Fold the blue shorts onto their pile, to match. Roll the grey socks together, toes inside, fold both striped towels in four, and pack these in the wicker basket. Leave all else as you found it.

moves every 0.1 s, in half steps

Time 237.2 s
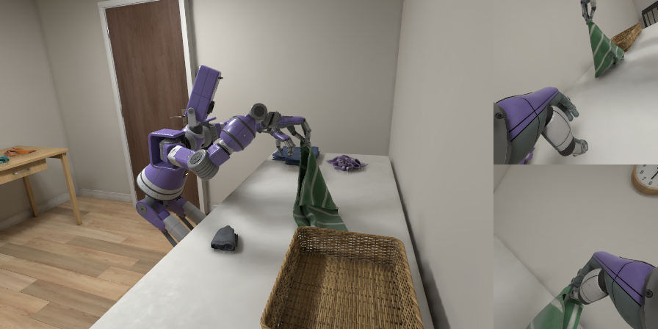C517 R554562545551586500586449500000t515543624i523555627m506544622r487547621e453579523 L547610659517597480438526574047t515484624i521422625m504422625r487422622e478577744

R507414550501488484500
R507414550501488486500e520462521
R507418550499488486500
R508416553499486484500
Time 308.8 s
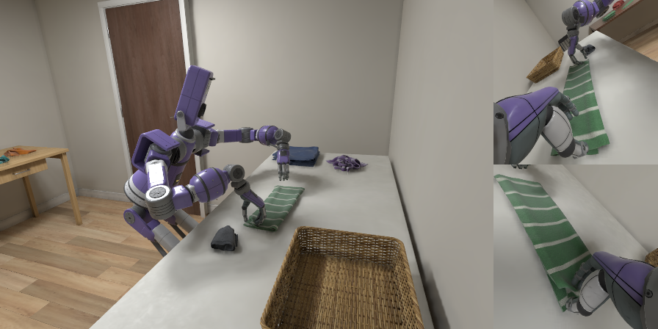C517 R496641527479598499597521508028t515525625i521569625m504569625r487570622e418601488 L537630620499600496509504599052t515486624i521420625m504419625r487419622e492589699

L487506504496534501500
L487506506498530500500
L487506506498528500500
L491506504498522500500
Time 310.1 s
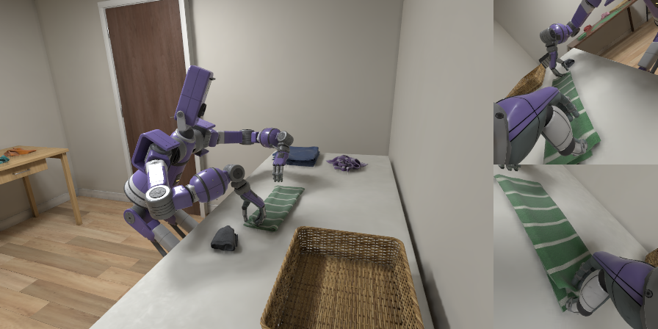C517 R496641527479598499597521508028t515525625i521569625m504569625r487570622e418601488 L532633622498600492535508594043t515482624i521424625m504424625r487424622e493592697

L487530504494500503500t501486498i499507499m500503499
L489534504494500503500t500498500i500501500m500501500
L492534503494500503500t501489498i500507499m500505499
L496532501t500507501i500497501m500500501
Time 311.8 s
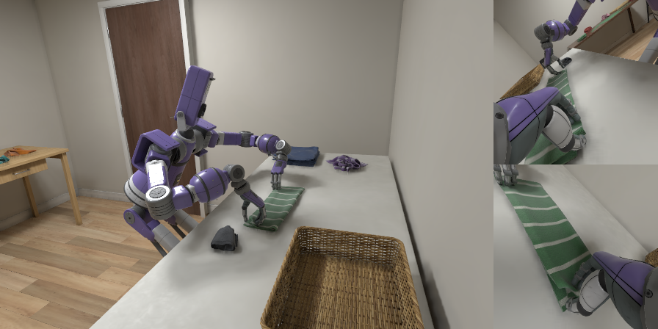C517 R496641527479598499597521508028t515525625i521569625m504569625r487570622e418601488 L530644621496599489534511593026t515474624i521434626m504432625r487434622e491595699

L499500496t500496500i500506500m500505500r500506500
L499502496t500496500i500506500m500506500r500506500
L497502494i500506500m500506500r500506500
L497502494t500496500i500506500m500506500r500506499
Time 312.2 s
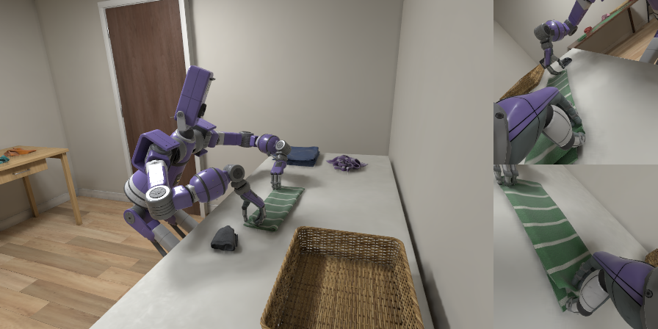C517 R496641526479598499597521508028t515525625i521569625m504569625r487570622e418601488 L529644620496599489534511593016t516471624i521441626m504438626r487441622e492595699

L499500496t499496500i500506500m500506500r500506499
L499502496502500500500t499495500i500506499m500506499r500506500
L497502494t500495500i500507500m500507499r500505500
Rm500501500 Lt500494500i500506500m500507499r500505500
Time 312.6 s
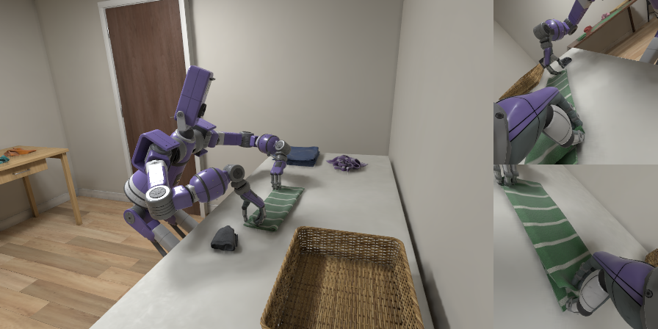C517 R496641527479598499597521508028t515525625i521569625m504569625r487570622e418601488 L529644619497599490534511593008t515468625i521447626m504443626r487447622e492595698

L499502496t500493499i500505499m500507499r500506500
Lt500492499i500506498m500507499
Lt501498499m500507499
Lt501488497i499506498m501504498
Rm500499500 Lt503472489i498515493m501509495
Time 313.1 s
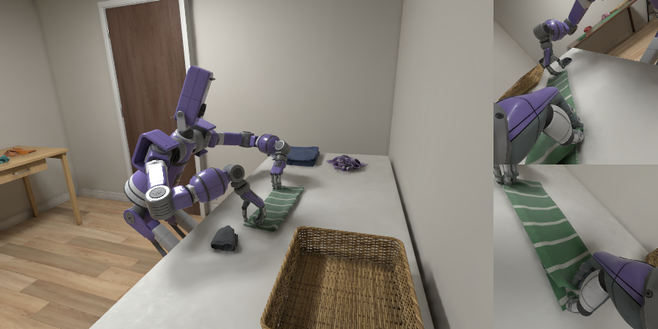C517 R496641526479598499597521508029t515525625i521569625m504570625r487570622e418601488 L529644619497599490535511593003t514467625i521452625m503446627r487452622e492595698

Lt506459480i497522489m502512493
Lt506457477i497525486m501514492
hold
Li497524487
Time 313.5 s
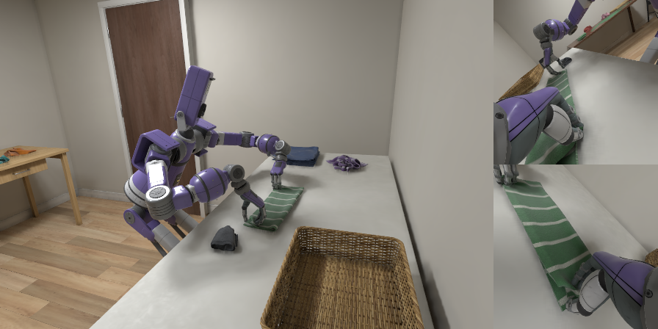C517 R496641527479598499597521508029t515525625i521569625m504569625r487570622e418601488 L529644619497599490535511593000t515464625i521451625m502446626r487452622e492595698

hold
hold
L502496502
L502486500
L506472499
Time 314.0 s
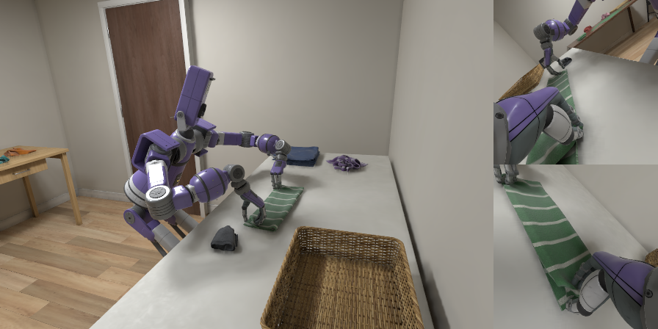C517 R496641527479598499597521508029t515525625i521569625m504569625r487570622e418601488 L529643619497599490534511593000t515463624i521450625m501447625r487452622e492595698

L509462496
L515458495501500506500
L519460493504500509500
L525462491506500513500
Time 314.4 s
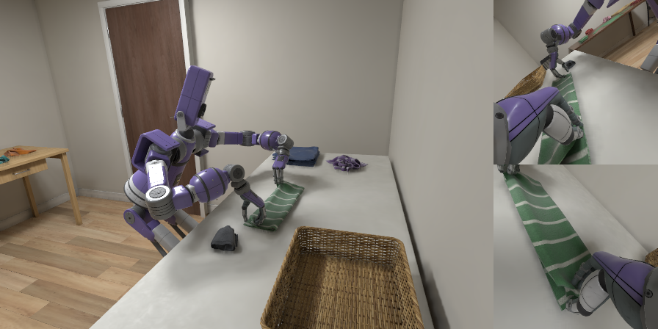C517 R496641527479598498597521508028t515525625i521569625m504569625r487570622e418601488 L532635618493599491534511593000t515463624i521450625m501447625r487452622e495593695

L526464489507500515500
L530466488505500515500
L535470490507500515500i497526486
L537472489506500513500
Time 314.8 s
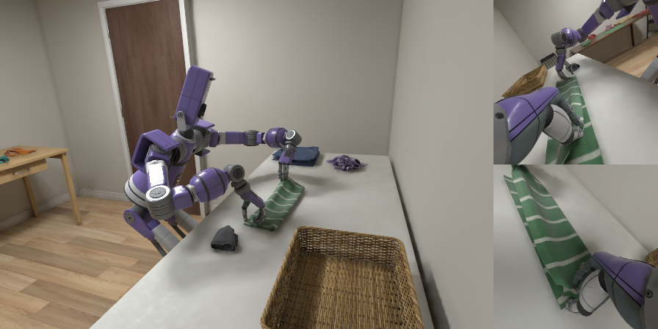C517 R496641527479598498597521508028t515525625i521569625m504569625r487570622e418601488 L537628616482598495533511594000t515463624i521450625m501447625r487452622e501591685

L536474487504500509500
L536476487503500508500
L536480487503500508500m504513494
L536482487503500506500
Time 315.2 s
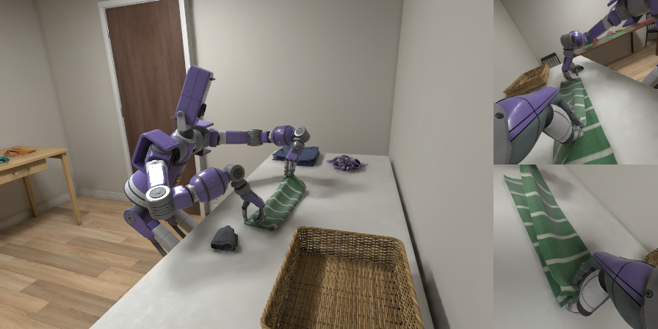C517 R496641527479598498597521508028t515525625i521569625m504569625r487570622e418601488 L545623613475597498532510594000t515463624i521450625m501447625r487453622e506588673

L533488490503500504500
L525490493503500504500
L519494494m502513493
L509498496
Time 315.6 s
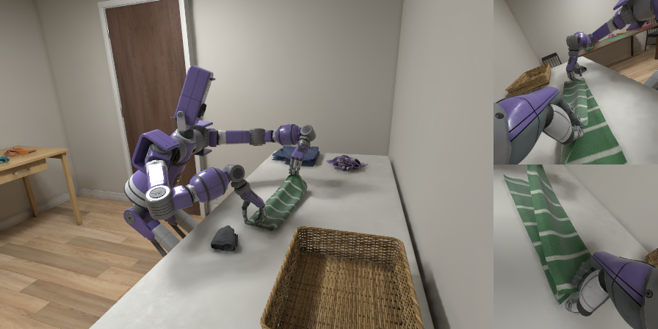C517 R496641526479598498597521508028t515525625i521569625m504569625r487570622e418601488 L550620612473596499532510594000t515463624i521450625m503447626r487453622e509585663

hold
hold
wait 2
L502500500500500502500
hold
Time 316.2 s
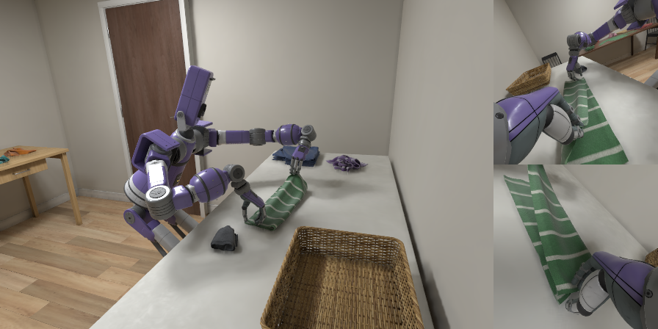C517 R496641527479598499597521508028t515525625i521569625m504569625r487570622e418601488 L551620612472596499532510594000t515463624i521450625m503447626r487453622e509585662

L496502501500500498500
L489506504499500494500e491504538
L481512509496500489500
L474518511493500485500
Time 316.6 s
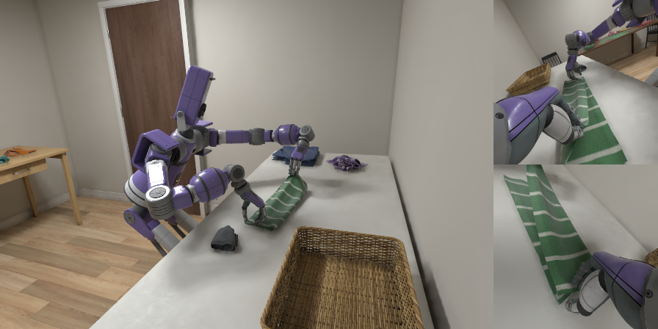C517 R496641526479598499598521508028t515525625i521569625m504569625r487570622e418601488 L549622612476597498532510594000t515463624i521450625m503447626r487453622e508586668

L470524512493500483500
L468526512493500483500
L470528512491500485500
L472530511492500489500
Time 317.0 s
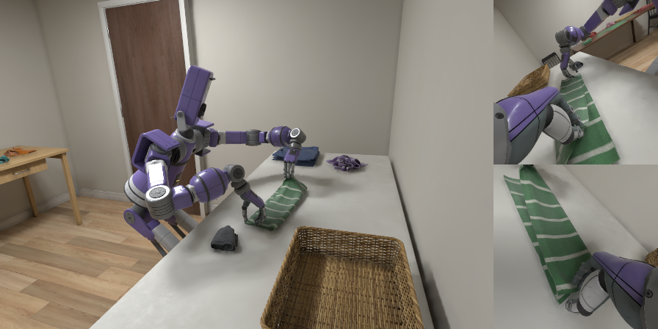C517 R496641526479598499597521508028t515525625i521569625m504569625r487570622e418601488 L543627614488599493534511594000t515463624i521450625m503447626r487453622e502590682

L474530511492500491500
L475532511493500493500
L477534510493500495500
L481536509493500497500
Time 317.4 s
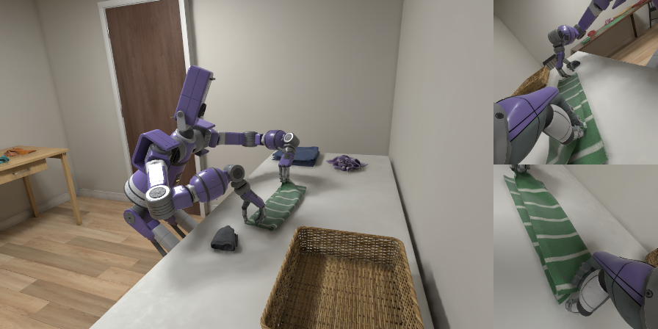C517 R496641526479598499597521508028t515525625i521569625m504569625r487570622e418601488 L538634616494599488534513593000t515463624i521450625m503447626r487453622e498594690

L487536508493500497500e485508521
L491534506494500499500
L493528505496500501500
L494520503
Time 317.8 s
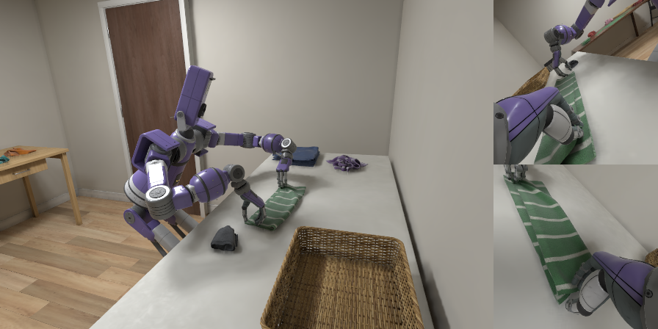C517 R496641526479598499597521508028t515525625i521569625m504569625r487570622e418601488 L536640617494599484534517592000t515463624i521450625m503447626r487453622e495596694

L498512502
L500506500
hold
hold
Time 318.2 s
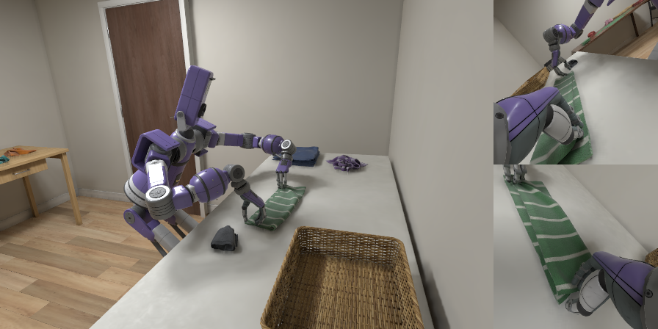C517 R496641526479598499597521508028t515525625i521569625m504569625r487570622e418601488 L535642618494599484534517592000t515463624i521450625m503447626r487453622e495597694

L500496500
L498492502498500498500
L495488505497500496500
L493488507497500494500
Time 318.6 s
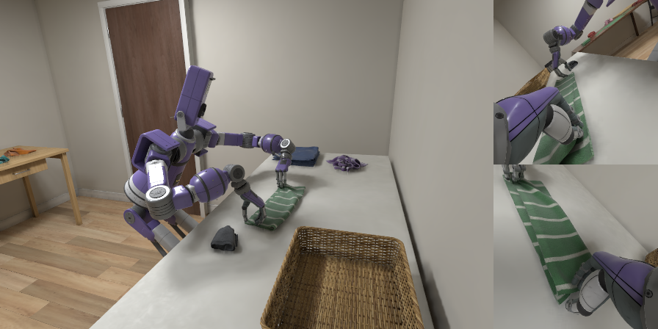C517 R496641527479598499597521508028t515525625i521569625m504569625r487570622e418601488 L535640618496598483534518592000t515463624i521450625m503447626r487453622e494596695

L489490508499500494500
L487494506499500496500
L487500506
L489508504
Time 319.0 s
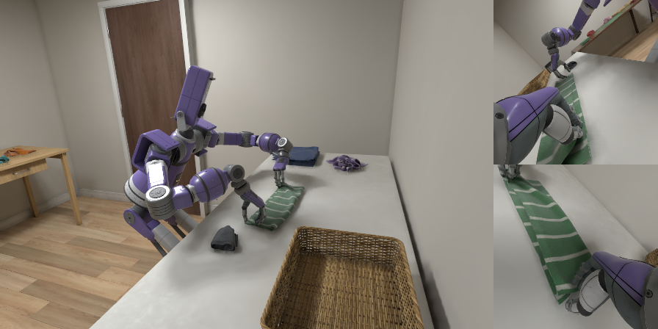C517 R496641526479598499597521508028t515525625i521569625m504569625r487570622e418601488 L533639620498598482535517592000t515463624i521450625m503447626r487453622e492595698

L494512501501500504500
L500514498503500508500
L504510497
L504506497501500504500
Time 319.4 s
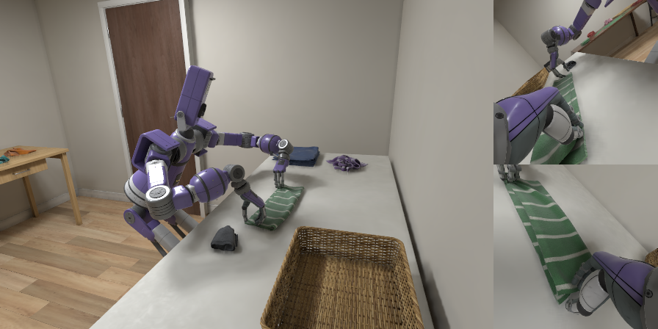C517 R496641526479598499597521508028t515525625i521569625m504569625r487570622e418601488 L532642619495599484534517592000t515463624i521450625m503447626r487453622e492596697

hold
L502502500
hold
hold
L500498502t505461479i497525487
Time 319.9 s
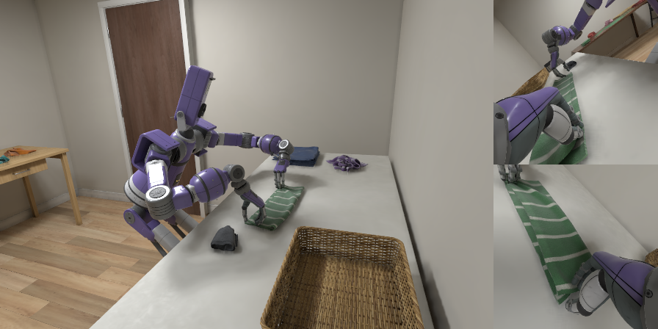C517 R496641526479598499597521508028t515525625i521569625m504569625r487570622e418601488 L533642619494598483534518592000t515463624i521450625m503447626r487453622e493597697

L501496506t503472486i498515492m501506495r500495500
L503496506t501495497i500494500m501493498r499485500
L503496506t500512500i500482500m501484500r500481501
L503494506t500516501i499481501m501485500r500482500
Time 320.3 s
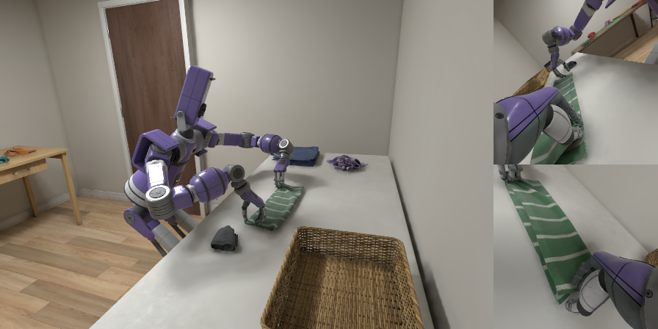C517 R496641527479598499597521508028t515525625i521569625m504569625r487570622e418601488 L533641620494598483534518592005t515462623i522444626m504440625r487440622e492596697

L503494506t500518501i499482499m501487500r501491499
L501494506t500508500i500493499m500495499r501495499
L501494506t500501500i500499499m500499500
hold
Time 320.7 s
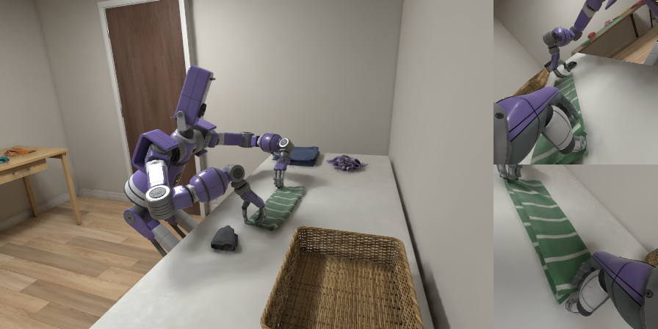C517 R496641527479598499597521508028t515525625i521569625m504569625r487570622e418601488 L533640621494598483534518592034t515478624i521429625m504429625r488430621e492596698

hold
Lm500501500
hold
R500498500 L500500500t500503500i500497500m500497500r500496500
R500490500499496496500 L502494500t500509500i500492500m500491500r500491500
R498480498501494492500 L504484499t500513500i500488500m500488500r500487500
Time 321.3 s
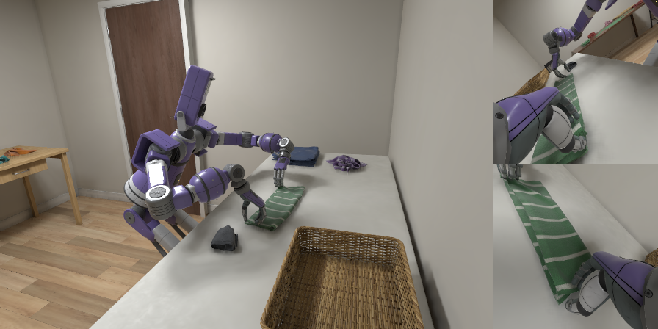C517 R496641527480598498598520509028t515525625i521569625m504569625r487570622e418601488 L534639622494598484534518592037t515479625i521427625m504427625r488426622e492596698

R497466496502492487500 L508474499502500500500m500490500
R497458492503490483500 L510470498
R496454489503486481500 L514474498504500499500
R495456485505484481500 L515482495
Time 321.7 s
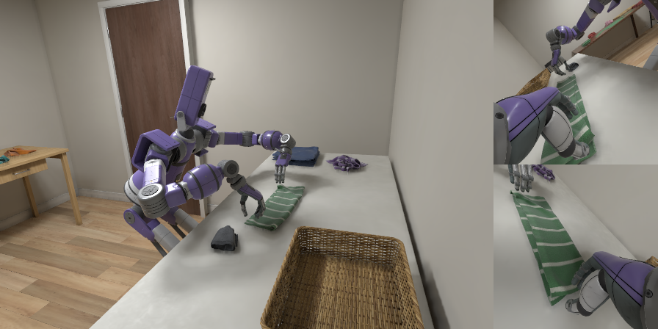C517 R496633525491600498598509516028t515525625i521569625m504569625r487570622e412598486 L536634621494599485534516593057t515489624i521417625m504417625r488417621e494594696

R494458479505484483500 L519486493502498500500
R493460473505484483500 L519490493502498498500
R492466469505484485500 L519492493502498498500
R491468463506484487500 L521494490502498500500e515490481
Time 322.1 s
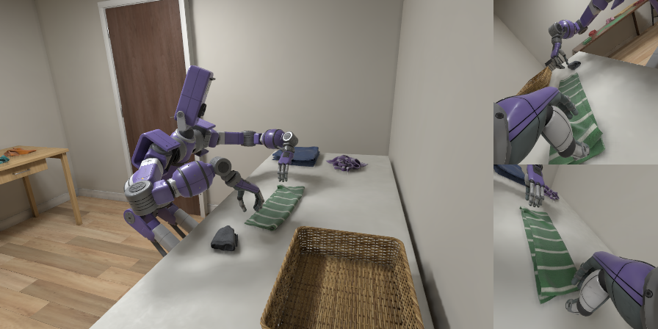C517 R495625520504600502596496528028t515525625i521569625m504569625r487570622e404594484 L539632620495599486533515593057t515490624i521417625m504417625r488416621e496593693

R489474459504484487500 L523496492502498500500
R489478459504484487500 L523496492502498500500
R489480461504488487500 L519498493502498500500
R492484465504490489500 L517498493502498498500
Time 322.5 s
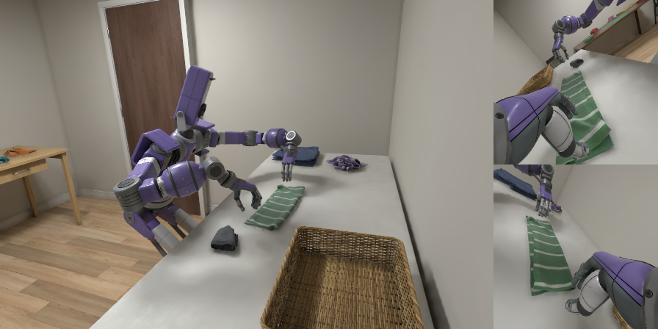C517 R493619512512599505592486538028t515525625i521569625m504569625r487570622e395590483 L544631618495599488532513594057t515490624i521417625m504417625r488416621e499592689

R493490473503492493500 L513500496
R497494482501494496500 L509500496
R499498492
L502500500
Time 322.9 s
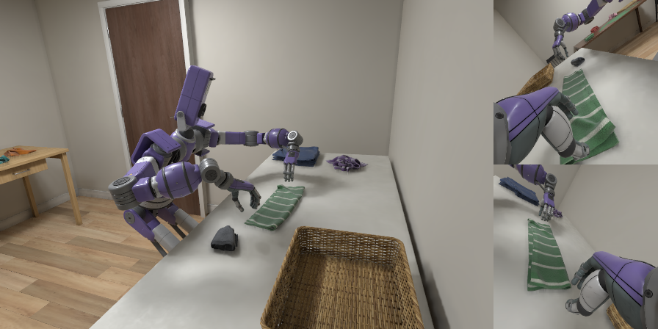C517 R492618508516598507589482541028t515525625i521569625m504569625r487570622e392589483 L546631617496599488531513594057t515490624i521417625m504417625r488416621e500592687

hold
R500500500
hold
L502506498502502500500
L506514499502504500500
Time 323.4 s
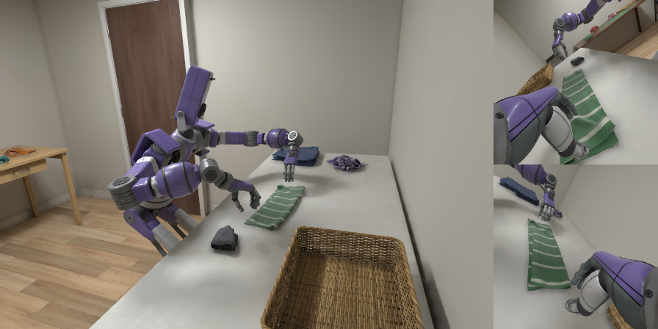C517 R492618508516598507589483541028t515525625i521569625m504569625r487570622e392589483 L546632617496599489532512594057t515490624i521417625m504417625r488416621e500592687

L508524499500508500500
L508532499500510500500
L508536497500510500500
L506536499500508500500
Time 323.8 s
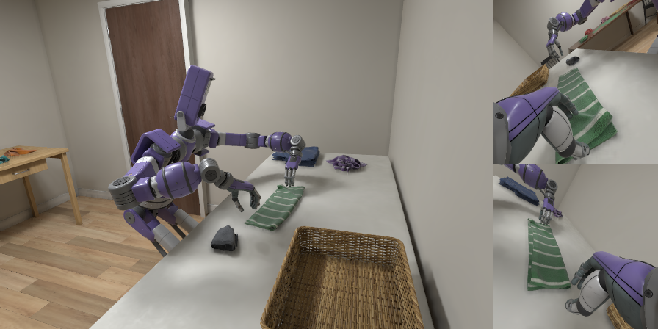C517 R492618508516598507589483541028t515525625i521569625m504569625r487570622e392589483 L548638617495599489538512592057t515490624i521417625m504417625r488416621e501595683

L504534499
L502530500
L500522500
L500516500
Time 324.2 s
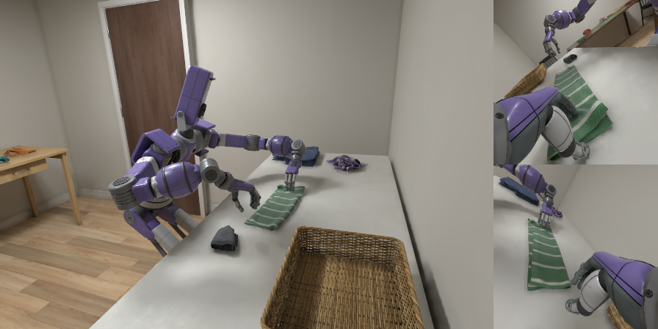C517 R492618508516598507589483541028t515525625i521569625m504569625r487570622e392589483 L548644617495599489539512591057t515490624i521417625m504417625r488416621e502597681

hold
L500504500
Lt499500500
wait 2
L500504498t499494500i500505500m500505500r500505500
L497504496t499495500
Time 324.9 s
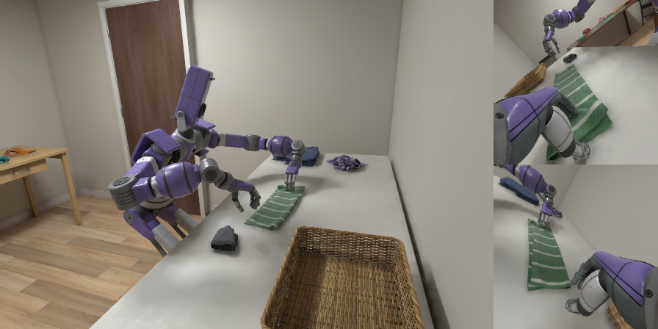C517 R492618508516598507589483541028t515525625i521569625m504569625r487570622e392589483 L548644617496599489539512591057t516489624i521418625m504418625r488417622e502597681

L497504494i500505500m500505500r500505500
L497502494t500495500i500505500m500505500r500505500
L497502494i500505500m500505500r500505500
L497502494t500496500m500505500r500505500
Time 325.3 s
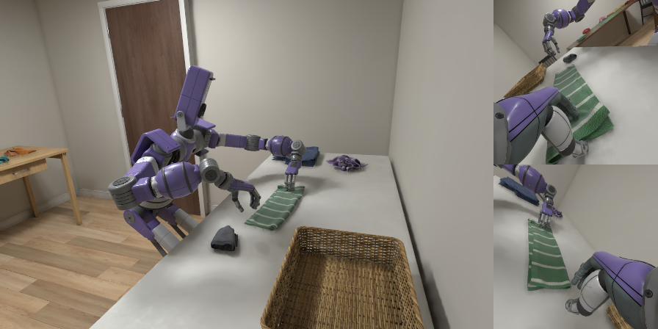C517 R492618508516598507589483541028t515525625i521569625m504569625r487570622e392589483 L548644616496599489539512591046t515485624i521424625m504424625r488424622e502598681

L499502494t500496500i500504500m500505500r500505500
L499502494t500495500i500504500m500505500r500505500
L499502494i500504500m500505500r500505500
L497502496t500495500i500504500m500505500r500505500
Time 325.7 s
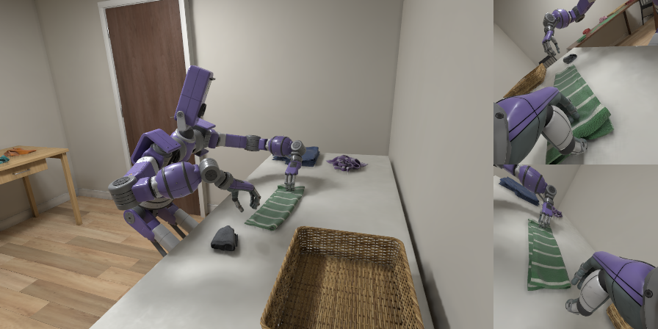C517 R492618508516598507589483541028t515525625i521569625m504569625r487570622e392589483 L547644615496599489539512591037t515481625i521429625m504429625r488430622e502598681

L497502496t500495500i500504500m500505500r500505500
L497502496t500495500i500504500m500505500r500505500
L499502494t500495500i500505500m500505500r500505500
L499502496t500495500i500505500m500506500r500505500
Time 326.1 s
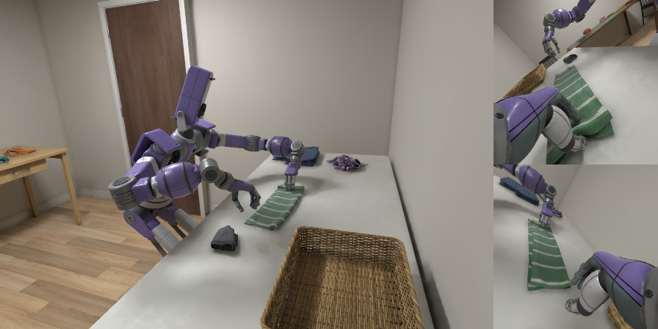C517 R492618508516598507589483541028t515525625i521569625m504569625r487570622e392589483 L547644614495599489539512591027t515476625i521433625m504434626r488436622e502598680

L499500496t500495500i500505500m500506500r500505500
L497500496t500494500i500505500m500506500r500505500
L497502496t500494500i500505500m500506500r500505500
Lt500494500i500505500m500506499r500505500
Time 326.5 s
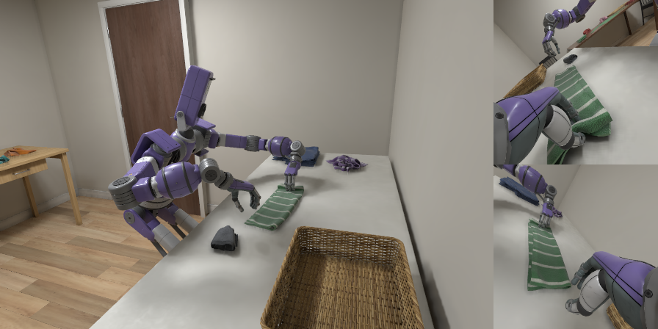C517 R492618508516598507589483541028t515525625i521569625m504569625r487570622e392589483 L546644613495599488539512591017t515471625i521439626m504440626r488442622e502598680

L500502498t500493500i500506500m500507499r500505500
Lt500493499i500507499m500507499r500505500
Lt500492499i500507499m500507499r500505500
Lt500495499i500508499m500507499r500505500
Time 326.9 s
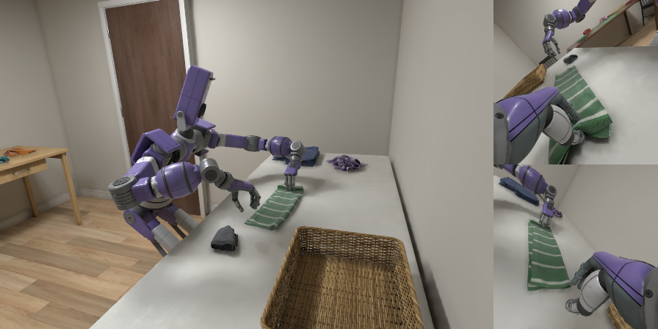C517 R492618508516598507589483541028t515525625i521569625m504569625r487570622e392589483 L546644612495599488539513591010t515469625i521443626m504445626r488448622e502598680

Lm500502499r500505500
Lt501487497i500507498m500505498
Lt503471489i499515493m501509495
Lt505458480i498522489m501514493r500502499
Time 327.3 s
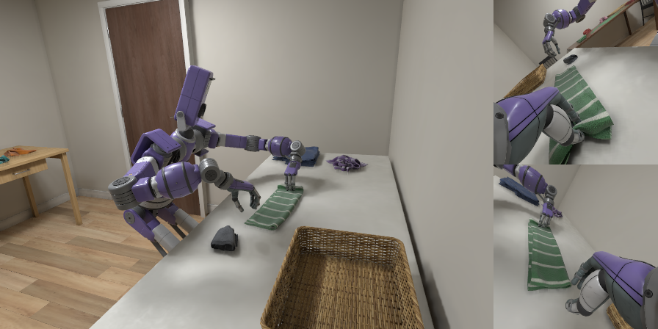C517 R492618508516598507589483541028t515525625i521569625m504569625r487570622e392589483 L546643612495599488539513591006t515467625i522446626m504446626r488452622e502598680

Lt506456476i497524487m501515492
Lt506458477
hold
L500498502t506458478
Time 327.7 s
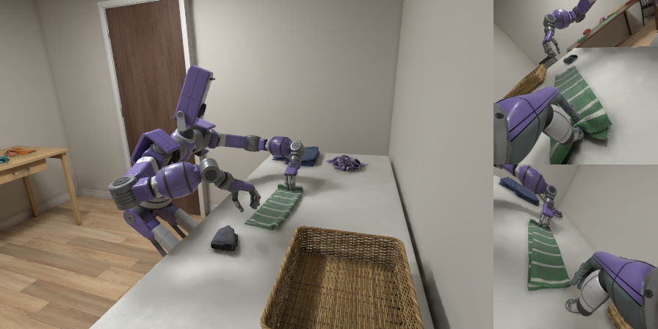C517 R492618508516598507589483541028t515525625i521569625m504569625r487570622e392589483 L546643613496599488539513591003t515464625i522446626m501447625r487453622e502598680

L500488500502500500500e502486502
L500472498
L497460494502500500500
L495454493504500499500
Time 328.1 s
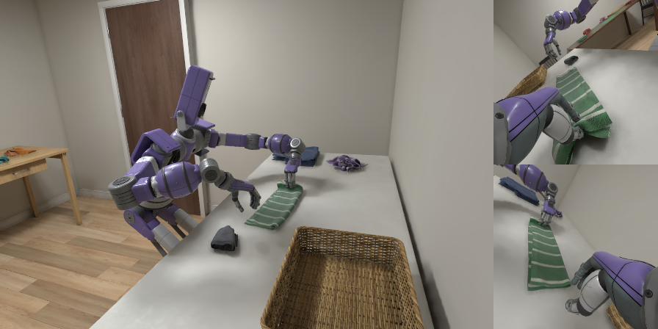C517 R492618508516598507589483541028t515525625i521569625m504569625r487570622e392588483 L546639612496599489539511591002t515464625i522445626m501447625r487453622e502595681

L494454491
L494454489504500499500
L494456489
L496458487502500498500
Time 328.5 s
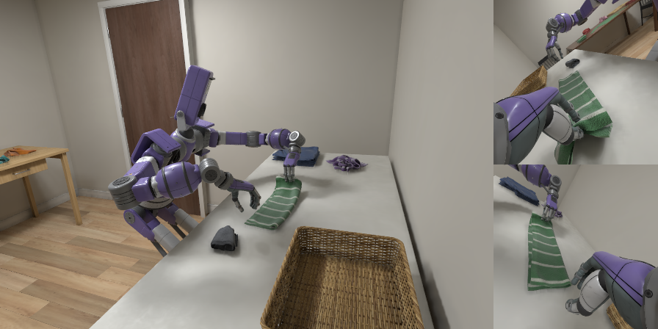C517 R492618508516598507589483541028t515525625i521569625m504569625r487570622e392588483 L545629610496600492539509591002t515464625i522445626m501447625r487453622e503591680

L496464487502500498500
L494472489502500500500
L497480492
L497490496
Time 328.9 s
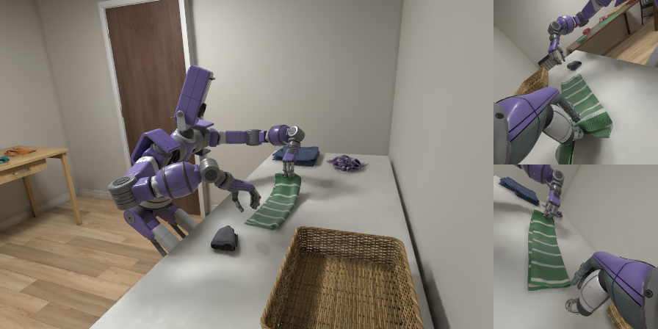C517 R492618508516598507589483541028t515525625i521569625m504569625r487570622e392588483 L544623608497600493539507592002t515464625i522445626m501447625r487453622e504589679

hold
hold
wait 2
R497500494 L497488492502500500500
R496498491 L493476483e505482493
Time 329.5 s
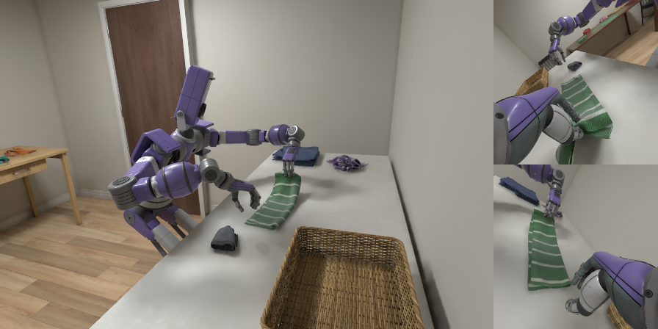C517 R492618508516598507589483541028t515525625i521569625m504569625r487570622e392588483 L544622607497600493539507592002t515464625i522445626m501448625r487453622e504588679

R495498485502498498500 L486462470504500497500
R492498479 L483454460504502497500
R489498475502498498500 L479452453504502497500
R489496475502496498500 L477456451504500499500
